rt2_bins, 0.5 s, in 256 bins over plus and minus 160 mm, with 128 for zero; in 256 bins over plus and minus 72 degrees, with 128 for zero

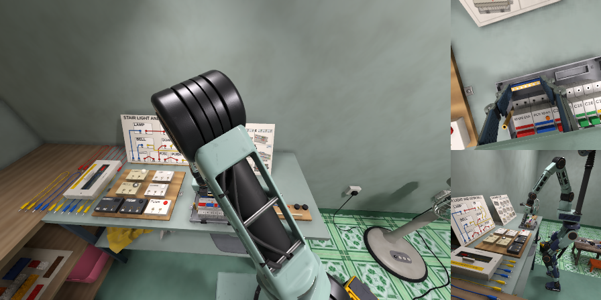R 426 243 37, 23 0 -97, -1 -100 0, 69. Base. Camera 4 139 696, 76 4 -65, 5 -100 0

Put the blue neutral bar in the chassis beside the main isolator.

0 128 128 128 128 128 128 100 128 128 128
